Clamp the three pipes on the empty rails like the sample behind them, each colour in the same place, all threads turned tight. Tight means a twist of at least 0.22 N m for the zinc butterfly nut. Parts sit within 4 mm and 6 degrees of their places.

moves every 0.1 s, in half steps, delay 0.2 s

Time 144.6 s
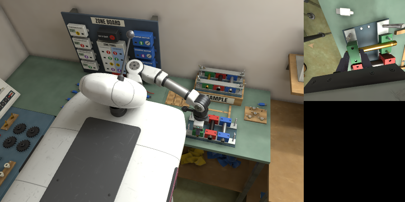C550 R538783433500600500529500596040e460708477

R500488500
R500472500
R489450506500498500500
R472432517500496500500
R449432533500494500508
R426454545500492500500
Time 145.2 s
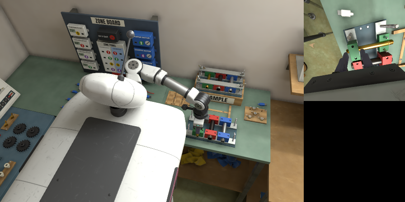C550 R537776433501600500529500596038e455704475

R410480554500490500500
R405496559500488500500
R405506559500488502500
R405510559500488502500e386528449
R403512558500488500500
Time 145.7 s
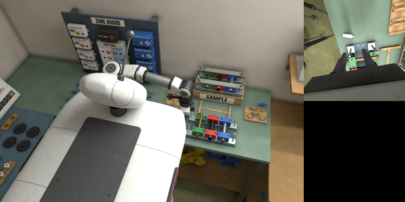C550 R517768446501600500520500598046e425705467

R403510558500488500500
R405510559500488502500
R407510559500488502500
R405512559500488500500
R403512558500488500500
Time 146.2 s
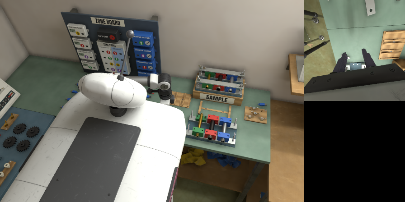C550 R492771462501600500510500600046e399712450

R405510559502488502500
R407510559502488502500
R405510559500488500500
R403510558500488500500
R405510559502488502500
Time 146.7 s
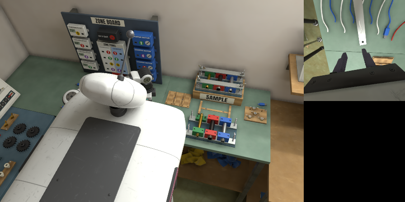C550 R468774477501600500499500600046e386716433

R405510559502488502500
R405512559500488500500
R405512557500490500500
R405510559502490500500
R405510559502488502500e495514493
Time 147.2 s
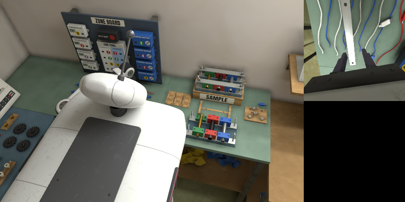C550 R443777493501600500489500599046e382719424

R405510559500488502500
R405510559500488500500
R405510559502488500500
R405510559502488500500
R407510559502488502500
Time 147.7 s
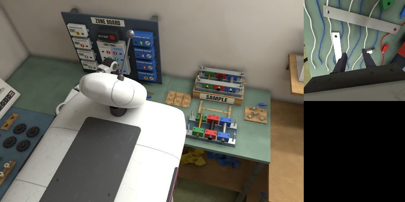C550 R419779508501600500479500598046e381722425

R406512561500488502500
R411512558500490500500
R421514552502490500500
R437514541502492502500
R458514528502494502500
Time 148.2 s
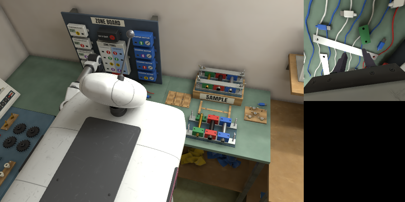C550 R395782523501600499469501595046e385724433

R478510516
R493506507
hold
hold
R500510500
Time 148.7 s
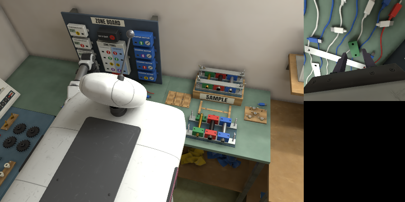C550 R387785528500600500466500594046e387725436

R500522500500498500500
R500532500
R500534502
R500530500
R500524500
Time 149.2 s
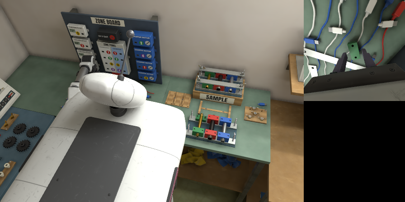C550 R387790528500600500465500594046e387728436

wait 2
R500500500
R500500500500500500460
R500500500500500500460
R500500500500500500460
hold
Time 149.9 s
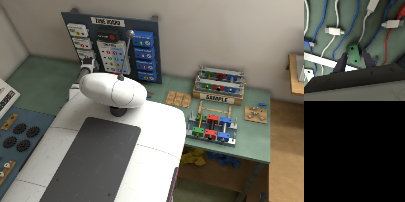C550 R387793528500600500465500594046e387730436

R500500500500500500464
hold
R502490500
R502474498
R518454493500502500500
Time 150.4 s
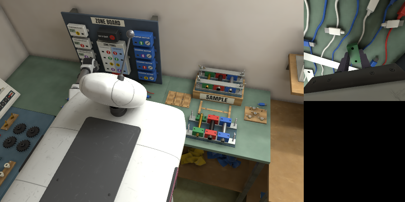C550 R387793528500600500465500594030e387729436

R540440481500504500500
R567440470500508500500
R587454462500510500500
R598470458498512500500e489490475
R601482455498512498500e491494482
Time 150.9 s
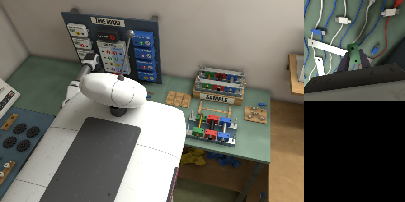C550 R402779521499600501471499596030e385722432

R603486455498512498500e494492487
R603488455498512500500e499492496
R604488457498512500500
R602488457500512498500
R602488457500512498500
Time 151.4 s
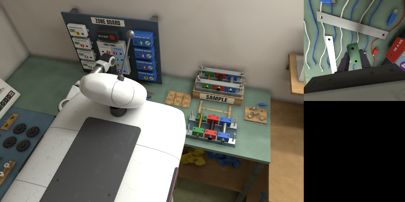C550 R425776511499600500480500598030e384720429

R603488455500512500500
R603488455498512500500
R603488455498512500500
R602488457498512498500
R602488457500512498500
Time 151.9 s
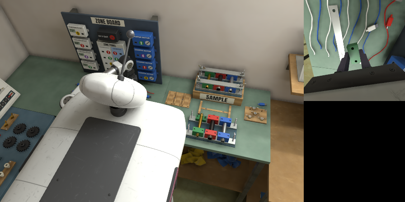C550 R451773499500600500490500600030e387717434

R600488457500512500500
R603486455500512500500
R603486455500512500500
R602488457500512498500
R602488457498512498500
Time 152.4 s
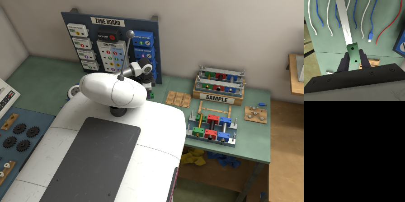C550 R478770487500600501501499600030e396713446

R603488455498512500500
R601488455500512500500
R601488455500512500500e578490558
R602486457500512498500
R602488457500512498500
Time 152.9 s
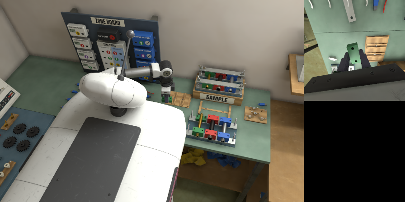C550 R504767475500600500512500599030e413709461

R602488457500512500500
R603490455500512500500
R603496455500512500500
R600508457500512498500
R589524462498512498500
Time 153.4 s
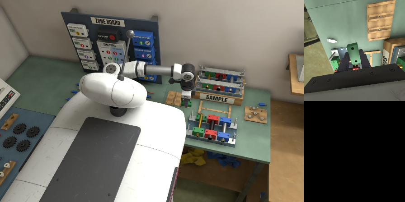C550 R530764464500600500522500597030e439705473

R569546471498508498500
R543552480500506500500
R520546492
R507528497
hold
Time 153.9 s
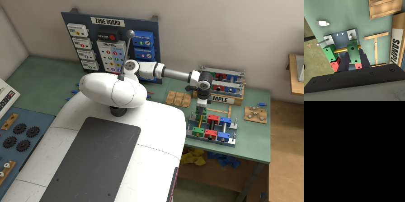C550 R545774457500600500529500596030e456709477

R500502500
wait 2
R498506500
R498512500500500498500
R500516500
R500516502
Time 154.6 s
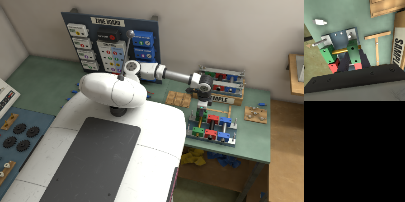C550 R545776457500600500529500596030e456710477

R500518500
R500518500
R500516500
R500514500
R500512500
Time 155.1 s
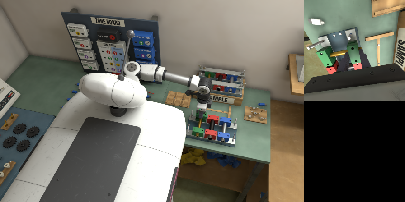C550 R545781457501600500529499596030e456712478

R500512500
hold
hold
hold
R500502500500500500510
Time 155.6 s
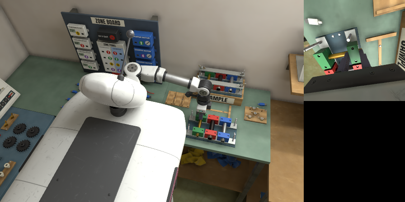C550 R545783457501600500529500596030e457713478

R500502500500500500508
hold
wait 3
R500490500
R500472500
R491452504
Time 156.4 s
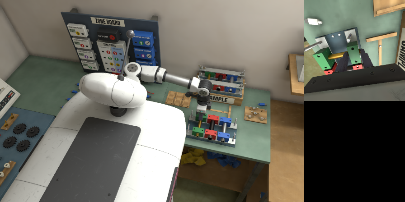C550 R545783457501600500529500596038e457713478

R472434509500498500500
R446436516500496500508
R420458525500494500500
R404484530500492500500e397502474
R398502531498490502500
